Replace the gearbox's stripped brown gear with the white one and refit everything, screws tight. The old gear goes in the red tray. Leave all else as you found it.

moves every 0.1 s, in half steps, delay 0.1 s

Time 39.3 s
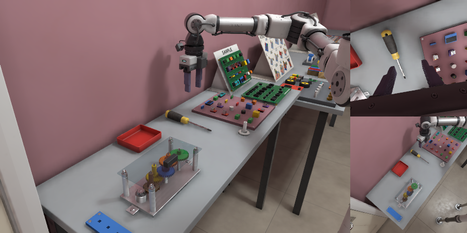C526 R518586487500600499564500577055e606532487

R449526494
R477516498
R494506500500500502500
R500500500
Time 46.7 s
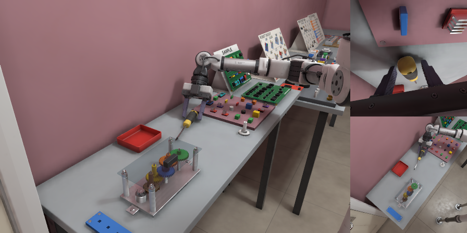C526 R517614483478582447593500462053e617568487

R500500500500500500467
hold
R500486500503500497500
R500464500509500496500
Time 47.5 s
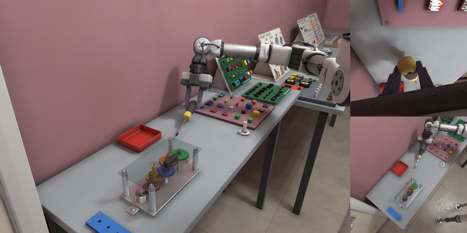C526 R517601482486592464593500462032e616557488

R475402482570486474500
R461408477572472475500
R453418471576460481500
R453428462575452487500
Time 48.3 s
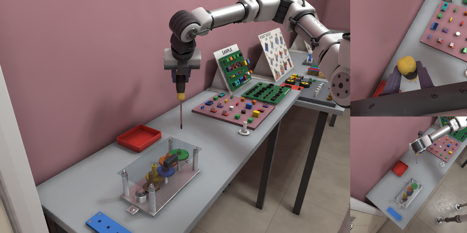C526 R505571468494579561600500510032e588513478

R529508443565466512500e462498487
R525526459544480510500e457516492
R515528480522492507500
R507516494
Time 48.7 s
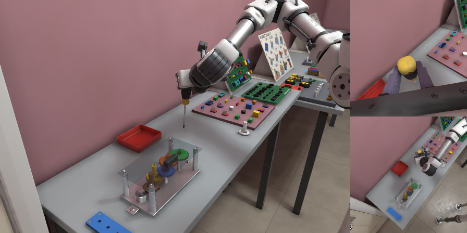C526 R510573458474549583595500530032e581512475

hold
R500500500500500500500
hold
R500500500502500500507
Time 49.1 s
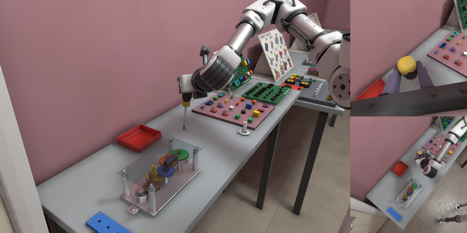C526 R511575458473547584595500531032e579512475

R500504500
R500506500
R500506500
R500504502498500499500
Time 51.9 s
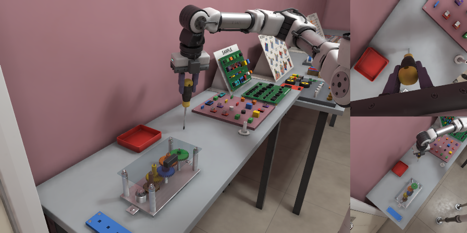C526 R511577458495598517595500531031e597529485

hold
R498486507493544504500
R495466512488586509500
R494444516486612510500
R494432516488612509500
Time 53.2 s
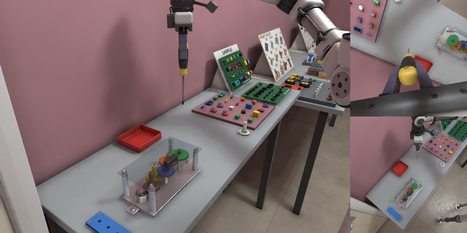C526 R506548452502600500493501400031e593506476

R480506406500608500500e451516496
R481506410500610500500e450512492
R482504412500612500500e447520493
R482504414500614502500e446520489
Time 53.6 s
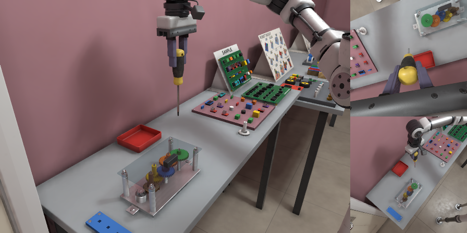C526 R503549434501600499427501432031e584506473

R484506420500614500500e448522489
R486504429500614500500e451518486
R490508443500614500500e467500484
R493514456500612500500e483486484
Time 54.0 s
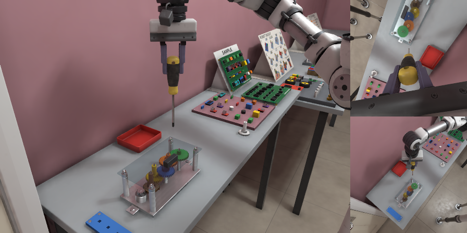C526 R500550418500600498400500503031e574510471

R497512474500580500500e493488489
R499506488500538500500e495498497
hold
hold
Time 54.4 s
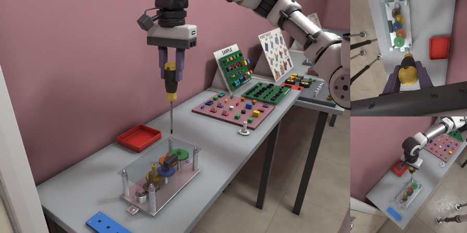C526 R499552413499600499412500547031e571508469

hold
R497508505
R496516507
R496518507
R499512502
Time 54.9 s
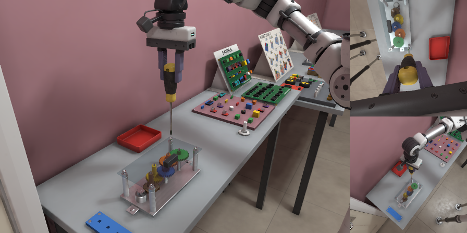C526 R499553414499600499412500547031e571509469

hold
hold
R500500500
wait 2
R500502500
R500506498
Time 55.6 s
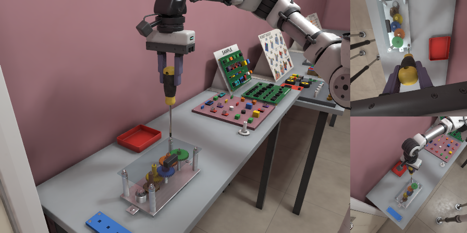C526 R498555415499600498412500547031e571510470

R500510498
R500512500500492500500
R498508500500452500500
R498506500498406500500
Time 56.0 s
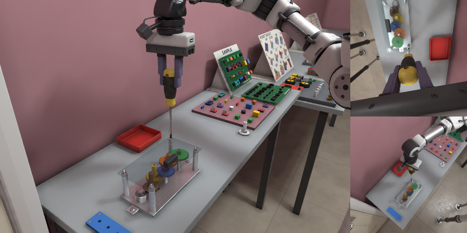C526 R498556414500600499411500545031e571510470

R496506501498380500500e479554514
R498506500498374500500
R496506501498372500500
R496506501498372500500e490522502
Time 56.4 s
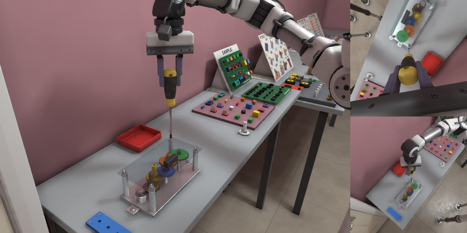C526 R498556414501600499403501475031e567518471

R498506499498372500500
R498506499498372500500e500496498
R498506499498372500500
R498506499498374500500e504492499
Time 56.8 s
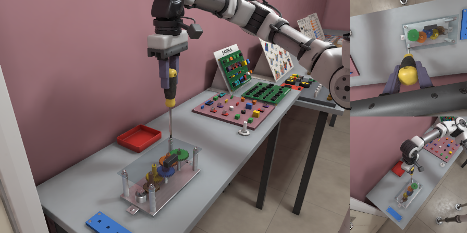C526 R498556414502600500457501410031e564521471

R500506498498374500500
R500506498498372500500e502498501
R500506498498372500500e500504502
R500506498498372500500e504494501
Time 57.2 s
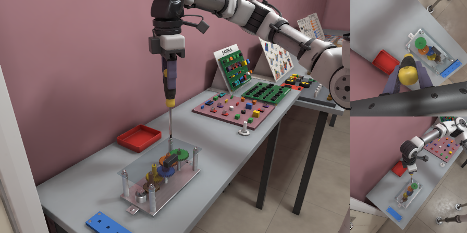C526 R498556414502600501531500405031e564521471

R500506500498374500500e503504503
R500506500498372500500e501508504
R500506500498372500500e503504503
R500506500498372500500
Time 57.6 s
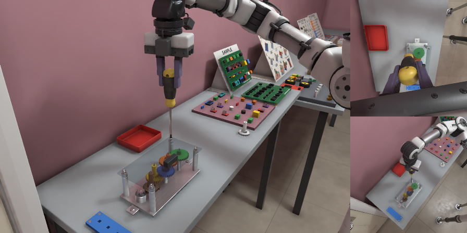C526 R498556414501600502596500473031e564521471

R500506500498374500500e507500504
R500506500498374500500
R500506502498372500500e509496504
R500506502498372500500e505504505
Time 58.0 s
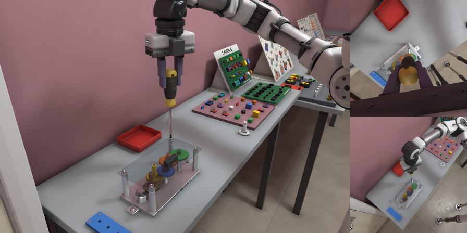C526 R499556414499600502583500556031e565521471

R500506502498372500500e511492503
R499506502498372500500
R499506502498372500500
R499506502498382500500e493526506
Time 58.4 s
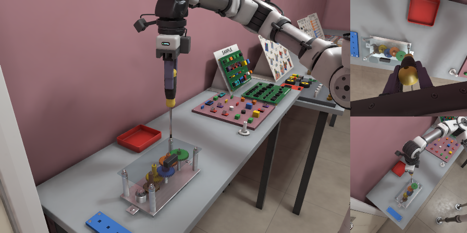C526 R499556414499600501510500600031e566521472

R498506500498422500500
R498506500498466500500
hold
hold
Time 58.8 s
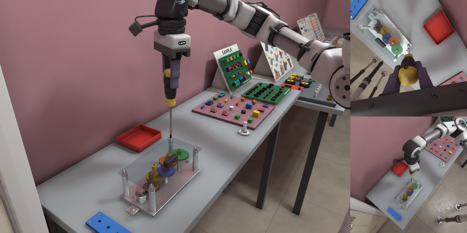C526 R499556414499600500455500589031e565525473

hold
R500496498500506500500
R500490498500518500500
R500488498500558500500
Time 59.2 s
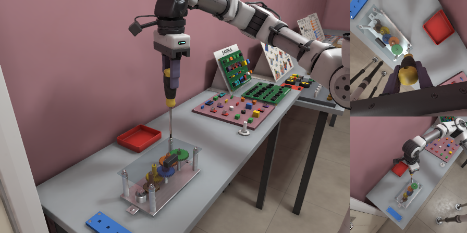C526 R499556414499600499456500590031e565524473

R500490500500598502500e517458494
R500496500500620502500e520448491
R500498498500624500500
R500500498500626500500
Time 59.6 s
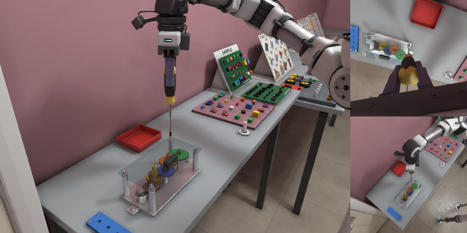C526 R499555414498600500521500598031e567517471

R498500499500626500500e504478491
R498500499500626500500e497496495
R498500499500626500500e493504498
R498500500502626500500e497496497
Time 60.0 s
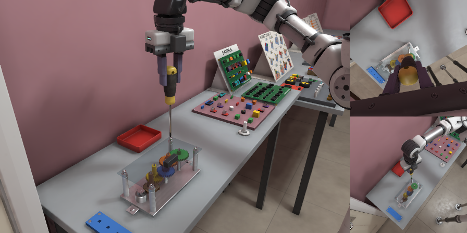C526 R498555414499600501588500547031e569512469

R498498500502626500500e497496497
R498498500502626501500e496504499
R498500500500626502500e500498498
R499500502500626500500e500500500
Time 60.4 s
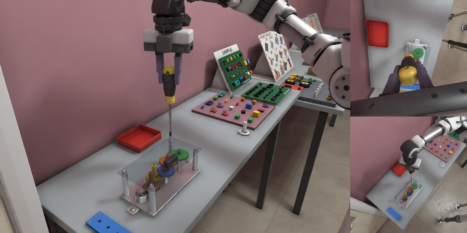C526 R498554414501600502596500473031e568512469

R499500502500626500500e502496500
R500500502502626500500e499506502
R500500502502626500500e504494499
R500500502500626500500e502502501
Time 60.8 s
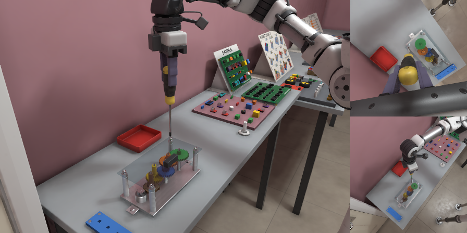C526 R498555414501600501542500409031e568512469

R500500502502626500500e505498503
R500500502502626501500e503504503
R500498502502626500500e503504503
R502500500500626500500e505502503
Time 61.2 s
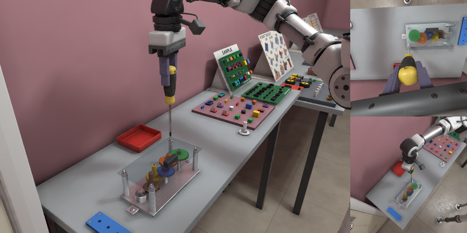C526 R498555414501600500448500415031e568511469

R502500500500618500500e501508506
R502500500502578500500e497512505
R500500500500534500500
hold
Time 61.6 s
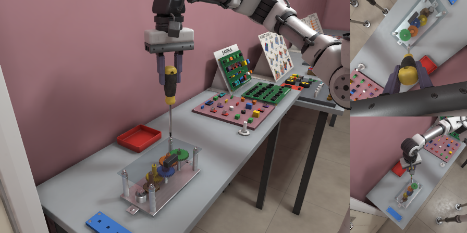C526 R498555414501600499406500465031e569513470

hold
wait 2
R502502501
R502506501
R502510500
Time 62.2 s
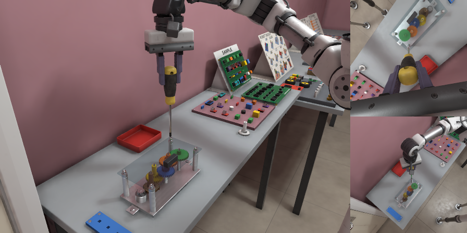C526 R498555415500600498406500466031e569514470

R500512500500492500500
R498508500500452500500
R498504499500406500500
R498504499500378500500
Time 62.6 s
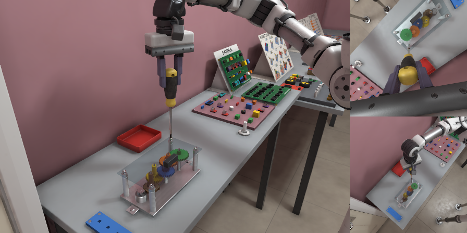C526 R498556415501600499415500448031e568515471

R498504499498372500500e484530504
R498504499498372500500e490518502
R498504499498372500500e492512500
R500504498498372500500e498502499
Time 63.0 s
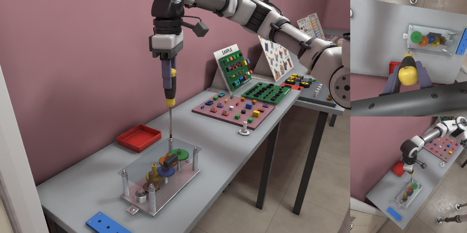C526 R498556414501600500485500401031e565520471

R500504498498372500500e498506500
R500504498498370500500e502496500
R500504498498370500500e500500500
R500504498498372500500e504496501
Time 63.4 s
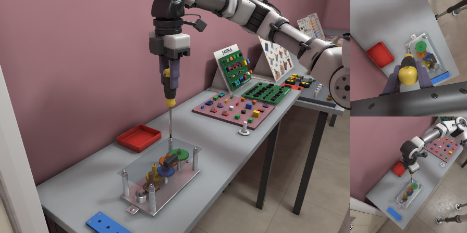C526 R498556414501600501567500425031e564521471

R501504498498372500500
R501504498498372500500e503502503
R502504500498370499500e501508504
R500504500498370499500e509496504
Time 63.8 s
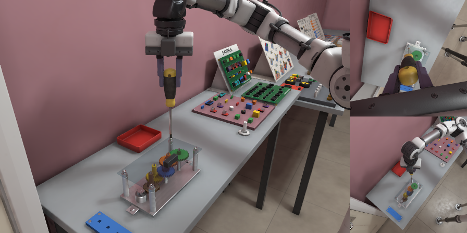C526 R498556414500600502600500503031e564521471

R502504500498370499500e503508505
R502504500498372499500e510498506
R502504501498372499500
R500504502498372499500e505502503
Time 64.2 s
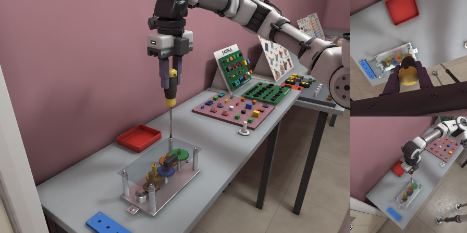C526 R499556414499600502561500579031e565521472

R500504502498372499500e501508504
R500504502498372499500
R500502500498380499500e493522504
R500496500498426499500e502496500
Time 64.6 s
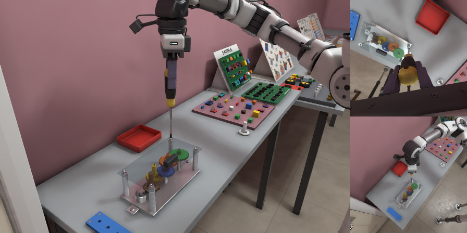C526 R499556414499600500478500598031e565523472

R500490500500484500500e511470495
R501488498500550500500e515462494
R500492498500596500500e515462492
R500496498500620500500e513468493
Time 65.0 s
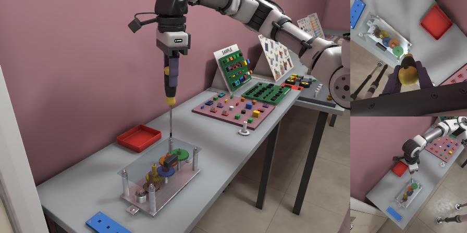C526 R499555414499600500479500598031e566519472

R500498498500624500500
R500498498500626500500e508472492
R500498498500626500500e502482493
R498500499502626500500e499492496
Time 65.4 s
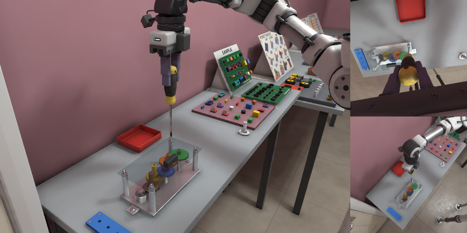C526 R499554414499600500561500580031e569513470

R498500499502626500500e499494496
R498500500502626501500e496504499
R498500500500626502500e500498498
R498500500500626502500e498502499
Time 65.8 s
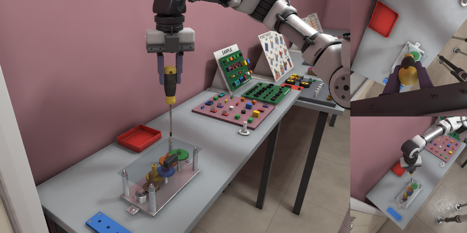C526 R498554413500600501600500505031e568512469

R499498502500626500500e499494496
R499500502500626500500e496504501
R499500502502626500500e498500500
R498500500502626500500e498504500
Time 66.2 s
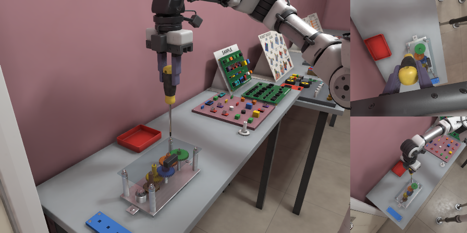C526 R498554414501600501568500427031e568511469

R499500502502626500500e501496498
R500500502500626500500e504498501
R503500503500626502500e503504503
R502498501502626501500e505500503
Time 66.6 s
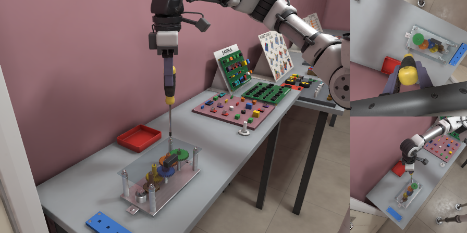C526 R498555414501600500489500401031e568511469

R500500502502626500500e504496501
R500498500500626500500e501504504
R502500501500618500500e505500503
R502500501500578500500
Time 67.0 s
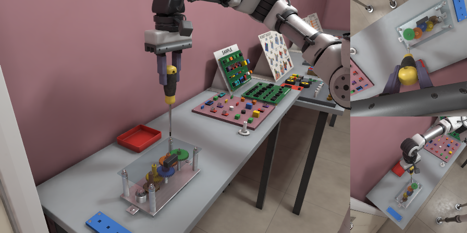C526 R498554414501600499423500436031e569512470

hold
R500498500500506500500
R500500500
hold
R500502500
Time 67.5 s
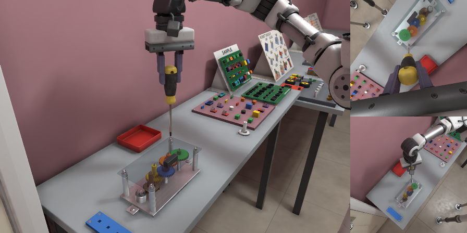C526 R498554415500600499406500466031e570511470

R498504500
R498508500
R500512498
R500510498500474500500
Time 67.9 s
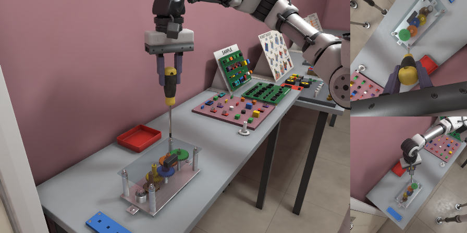C526 R498555415500600499406500466031e570511470

R500506498500428500500
R498504500500390500500
R498504499498374500500e475552508
R498504499498372500500
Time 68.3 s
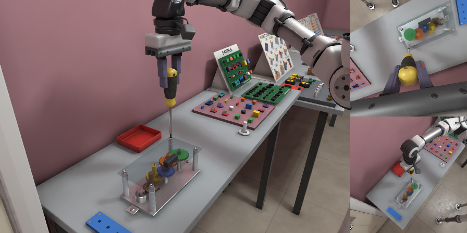C526 R498556414501600500435501424031e567515470

R498504499498370500500e488522503
R498504499498370500500
R500504498498372500500e502496500
R500504498498372500500
